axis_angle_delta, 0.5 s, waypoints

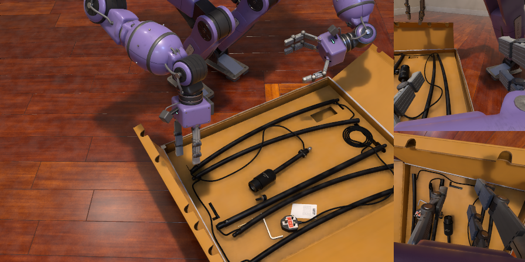R 425 -428 272, 20 -26 -94, -93 26 -27, 46. L 387 56 269, -42 -89 -19, -90 37 25, 128. Camera 1000 -827 1184, -52 38 -76, 66 75 -8

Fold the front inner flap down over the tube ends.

right position: -3.6 -11.5 2.0; rotation: -0.88 0.02 -0.47 0.2
left position: 0.0 0.1 0.1; rotation: -0.24 -0.15 0.96 0.2
